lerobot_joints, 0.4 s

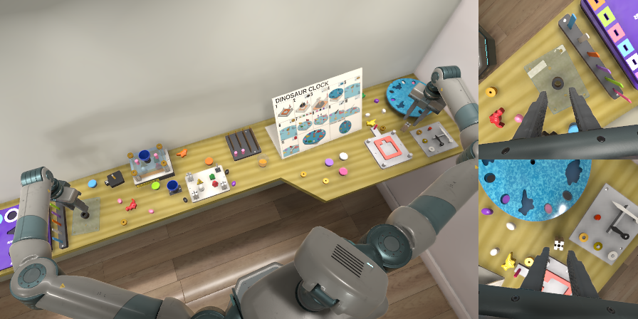R joints 88 81 -91 62 -89 87 -129, 480 -800 949, 0 0 -100, -94 -34 0, 34. L joints 98 56 -112 62 -79 79 -29, 670 584 936, 0 0 -100, 55 83 0, 42. Torso joints 712. Base. Camera 61 143 2041, 44 -16 -88, -40 -92 -3
{"right_j1.pos": 88.4, "right_j2.pos": 81.1, "right_j3.pos": -91.0, "right_j4.pos": 61.9, "right_j5.pos": -89.1, "right_j6.pos": 87.4, "right_j7.pos": -129.3, "right_grip.pos": 27, "left_j1.pos": 98.4, "left_j2.pos": 56.1, "left_j3.pos": -111.8, "left_j4.pos": 62.4, "left_j5.pos": -78.9, "left_j6.pos": 79.0, "left_j7.pos": -29.3, "left_grip.pos": 33, "t1.pos": 711.8, "forward.pos": 0.0, "left.pos": 0.0, "turn_left.pos": 0.0}

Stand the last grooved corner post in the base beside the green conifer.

{"right_j1.pos": 83.0, "right_j2.pos": 79.5, "right_j3.pos": -92.1, "right_j4.pos": 57.9, "right_j5.pos": -85.9, "right_j6.pos": 81.5, "right_j7.pos": -131.5, "right_grip.pos": 27, "left_j1.pos": 98.4, "left_j2.pos": 56.1, "left_j3.pos": -111.8, "left_j4.pos": 62.4, "left_j5.pos": -78.9, "left_j6.pos": 79.0, "left_j7.pos": -29.2, "left_grip.pos": 33, "t1.pos": 711.8, "forward.pos": 0.0, "left.pos": 0.0, "turn_left.pos": 0.0}
